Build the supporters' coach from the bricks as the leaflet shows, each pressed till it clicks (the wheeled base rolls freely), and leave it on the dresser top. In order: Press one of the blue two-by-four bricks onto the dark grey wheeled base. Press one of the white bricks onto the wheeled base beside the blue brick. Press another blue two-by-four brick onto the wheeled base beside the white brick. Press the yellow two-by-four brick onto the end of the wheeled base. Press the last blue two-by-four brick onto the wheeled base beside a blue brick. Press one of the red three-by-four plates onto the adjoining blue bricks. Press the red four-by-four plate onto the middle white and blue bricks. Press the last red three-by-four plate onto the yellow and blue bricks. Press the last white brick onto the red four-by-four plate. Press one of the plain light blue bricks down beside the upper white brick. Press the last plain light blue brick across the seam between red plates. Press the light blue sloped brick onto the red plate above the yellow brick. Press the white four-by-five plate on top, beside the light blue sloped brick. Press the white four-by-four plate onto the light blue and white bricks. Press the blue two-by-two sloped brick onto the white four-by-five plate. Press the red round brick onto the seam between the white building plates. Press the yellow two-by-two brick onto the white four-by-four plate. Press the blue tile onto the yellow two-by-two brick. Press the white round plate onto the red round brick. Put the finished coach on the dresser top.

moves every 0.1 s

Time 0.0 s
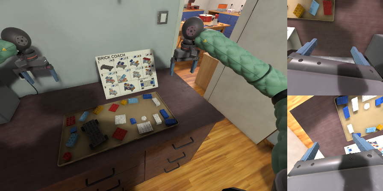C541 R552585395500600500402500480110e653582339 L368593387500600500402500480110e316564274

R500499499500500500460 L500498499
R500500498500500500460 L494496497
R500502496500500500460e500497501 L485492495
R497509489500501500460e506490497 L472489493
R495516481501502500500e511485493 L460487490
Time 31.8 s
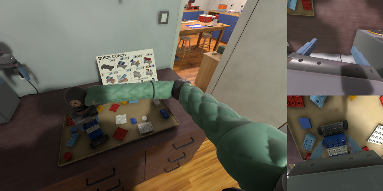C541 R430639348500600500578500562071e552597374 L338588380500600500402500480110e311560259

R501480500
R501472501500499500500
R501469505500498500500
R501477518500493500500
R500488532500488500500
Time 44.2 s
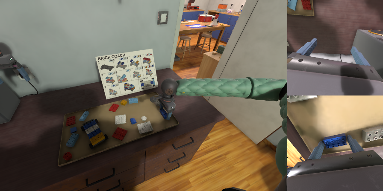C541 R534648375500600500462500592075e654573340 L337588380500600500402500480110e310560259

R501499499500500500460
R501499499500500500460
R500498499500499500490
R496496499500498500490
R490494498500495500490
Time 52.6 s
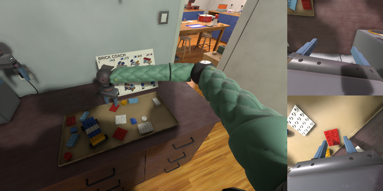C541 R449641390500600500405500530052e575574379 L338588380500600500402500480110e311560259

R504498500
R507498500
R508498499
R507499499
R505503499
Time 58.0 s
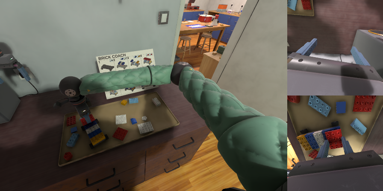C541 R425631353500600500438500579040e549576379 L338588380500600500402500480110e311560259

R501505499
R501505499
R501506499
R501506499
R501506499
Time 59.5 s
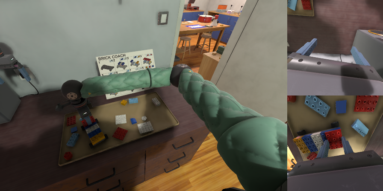C541 R425635354499600500438500579040e548578379 L337588381500600500402500480110e311561260

hold
hold
hold
R502510498
R502504498
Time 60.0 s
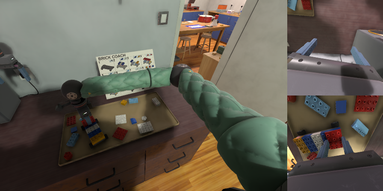C541 R425635354500600500438500579040e548578379 L337588380500600500402500480110e311560260

R502502499
R502500498500499500510
R502500498500499500509
hold
hold
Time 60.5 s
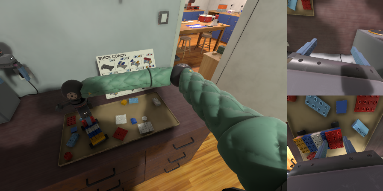C541 R425635353500600500438500578049e549578379 L338588380500600500402500480110e311560259

R501498499
R501493499
R502488499500501500500
R504490498500502500500
R507495497500504500519
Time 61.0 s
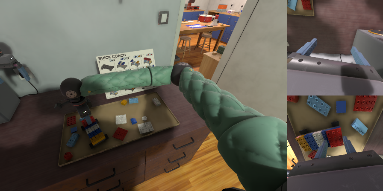C541 R426632353500600500439500579049e550576379 L338588380500600500402500480110e311560259

R519498495500512500500
R532499492500522500500
R543499490500529500500
R549499488500532500500
R550501487500534500500
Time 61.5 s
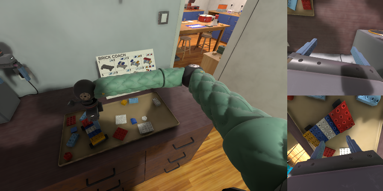C541 R443632349500600500476500597068e566580378 L338588380500600500402500480110e311560259

R549504487500534500500
R546507487499532499500
R543509489499529499500
R532511492500522500500
R522512494500515500500
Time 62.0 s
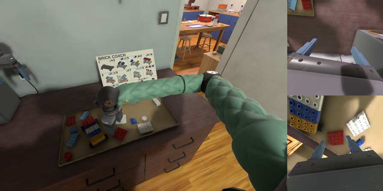C541 R465636343499600500531500595068e587587374 L337588380500600500402500480110e311560259

R512511496500508500500
R505509498
R501506499
R501504500
hold
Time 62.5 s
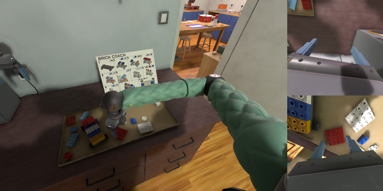C541 R468641342500600500537500593068e591590373 L337588380500600500402500480110e311560259

hold
hold
hold
R501503498
R502507498
R502508498
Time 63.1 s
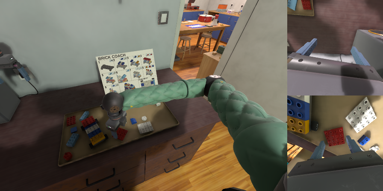C541 R469643342500600500537500593068e591591372 L337588380500600500402500480110e311560259

R502507499
R501508499
R501507500
R501504500
hold
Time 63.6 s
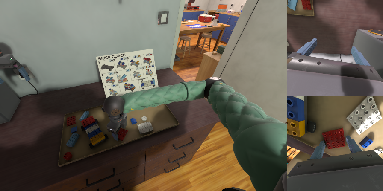C541 R469647342500600500537500593068e591593371 L337588380500600500402500480110e311560259

hold
hold
R501499499500500500490
hold
hold
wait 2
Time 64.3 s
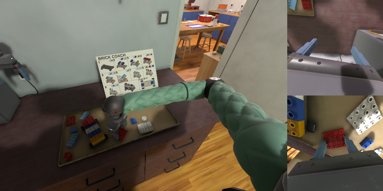C541 R469647342500600500537500593058e591593371 L337588380500600500402500480110e311560259

R501501499
R501501499500500500460
R501500499500500500460
R501500499500500500490
R501500499500500500490
R501495499500500500490
R501487499
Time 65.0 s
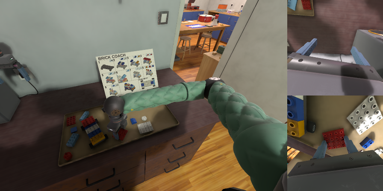C541 R469647342500600500537500593056e591593371 L337588380500600500402500480110e311560259

R499475499
R497464499500501500500
R489463499500506500500
R475468500500512500500e468486510
R462479500500516499500e454495509
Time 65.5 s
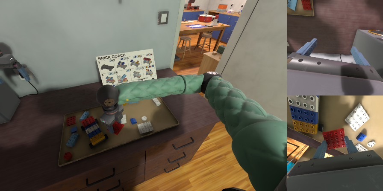C541 R465633342500600500543500590056e584586375 L337588380500600500402500480110e311560259

R453490499500520500500e448503506
R452497499500521500500e449507503
R453498499501521501500
R461499499501517501500
R472501499500513501500
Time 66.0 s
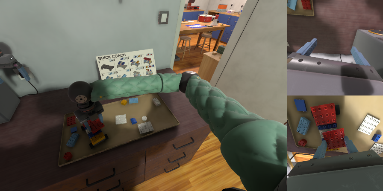C541 R438629342501600500574500567056e558587377 L338588380500600500402500480110e311560259

R485501500500507501500
R494501500501503501500
hold
hold
hold
hold
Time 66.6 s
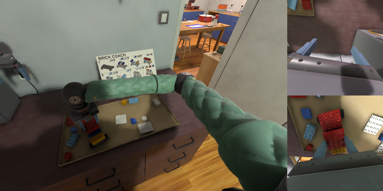C541 R434630342500600500579500562056e554589376 L338588380500600500402500480110e311560259

hold
hold
R501500498
R500503498
R500505498
R501505499
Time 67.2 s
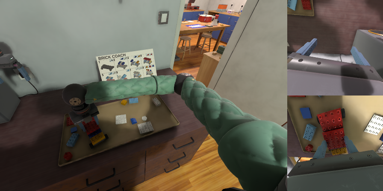C541 R434632342500600500579500562056e554589376 L338588380500600500402500480110e311560259

R501505499
R501506499
R501506499
R502506499
R501509500
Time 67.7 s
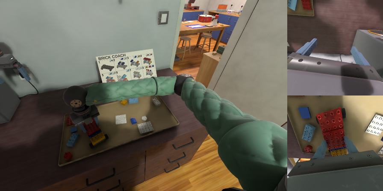C541 R433634342499600501579500562056e554591376 L338588380500600500402500480110e311560260

R501512500
R502515499
R502517499
R502518499
hold
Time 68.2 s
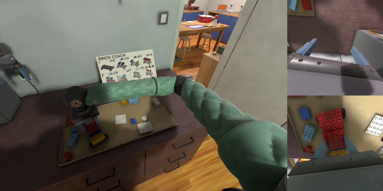C541 R433634343499600501579500562056e554591377 L337588381500600500402500480110e311561261

hold
R502519499
hold
R502518499
hold
